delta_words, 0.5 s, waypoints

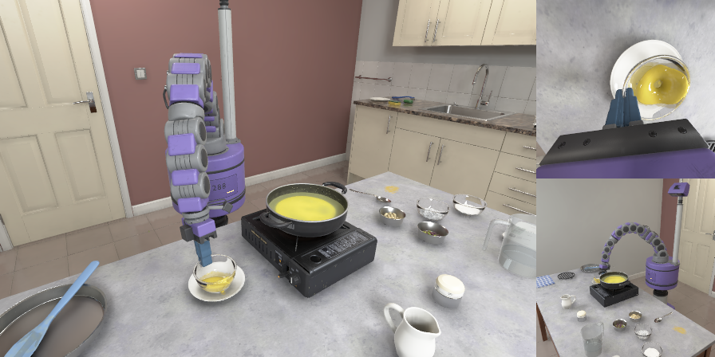R -171 529 661, 12 98 -13, 65 -17 -74, 4. Base. Camera 583, 0 40 92, 100 0 0

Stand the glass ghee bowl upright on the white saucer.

R away 1 tipaway 0 open 22 B500500500
